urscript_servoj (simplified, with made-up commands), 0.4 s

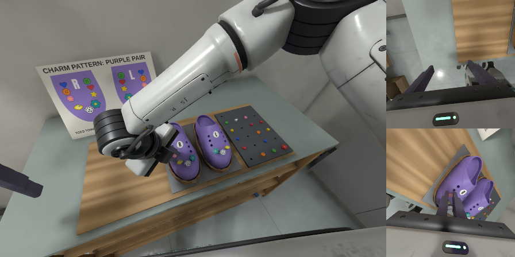R joints 115 -10 -116 101 -85 77 60, 390 24 925, 34 -26 -91, 64 -64 42, 13. L joints 107 94 -85 135 -75 106 -124, 271 369 1022, 0 0 -100, 22 -98 0, 110. Torso joints 369. Base. Head -7 49. Camera 147 -9 1334, 65 -8 -76, -12 -99 0
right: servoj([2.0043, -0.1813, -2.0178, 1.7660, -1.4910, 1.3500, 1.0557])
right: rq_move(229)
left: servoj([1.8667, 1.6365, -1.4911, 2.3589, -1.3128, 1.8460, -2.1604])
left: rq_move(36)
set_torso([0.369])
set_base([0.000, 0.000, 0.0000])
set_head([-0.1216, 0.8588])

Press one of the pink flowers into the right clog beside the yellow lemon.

right: servoj([2.0025, -0.1776, -2.0217, 1.7653, -1.4942, 1.3475, 1.0523])
right: rq_move(199)
set_base([0.000, 0.000, -0.0001])
set_head([-0.1226, 0.8588])
